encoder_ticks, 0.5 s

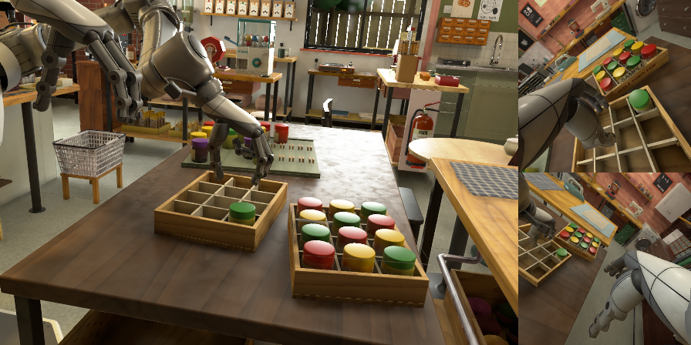R joints 76 73 -35 97 -104 94 -142, 616 -292 253, 0 0 -100, 100 0 0, 104, tips 9 -10 133, 25 112 135, 6 113 135, -11 113 131. L joints 109 29 -104 86 74 -63 95, 757 -39 96, 1 0 -100, -99 -12 -1, 51, tips 13 -17 134, 26 -85 135, 7 -85 135, -11 -44 71. Torso joints 579. Base. Camera 938 -800 365, -17 93 -32, 98 20 6
2907,2876,1654,3155,868,3120,429,104,9,-10,133,25,112,135,6,113,135,-11,113,131,3293,2379,868,3031,2886,1333,3130,51,13,-17,134,26,-85,135,7,-85,135,-11,-44,71,579,0,0,2048

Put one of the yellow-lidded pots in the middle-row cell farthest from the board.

2907,2876,1654,3155,868,3119,428,104,9,-10,133,25,112,135,7,113,135,-11,113,131,3308,2546,831,3251,2857,1251,3311,51,13,-17,134,26,-85,135,7,-85,135,-11,-44,71,579,0,0,2048
